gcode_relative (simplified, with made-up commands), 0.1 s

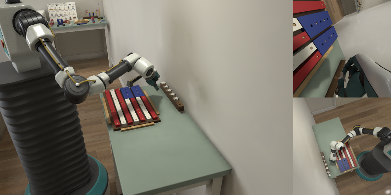R 502 -397 76, 52 -18 -83, 34 94 1, 5, tips 18 33 106, 18 61 107, 6 45 62, -10 43 55, -22 42 50. Base. Camera -209 -1294 663, 51 71 -49, 80 -60 -4

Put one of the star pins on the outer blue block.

G91 G1 X-4.4 Y23.5 Z0.0 A0.2 B0.3 C0.3 S0.0
M100 (index) 0.0 -1.0 0.0
